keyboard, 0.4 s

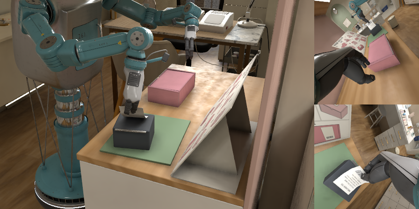R -73 515 941, -15 91 39, -13 37 -92, 0, tips 15 40 124, 20 50 125, 4 51 125. L 148 542 1509, -1 98 -21, 3 21 98, 36, tips 15 -21 125, 21 -72 125, 4 -72 125. Base. Camera 1486, 0 47 88, 100 -1 0

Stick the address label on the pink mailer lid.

R> d2 r33 w14 L> x1
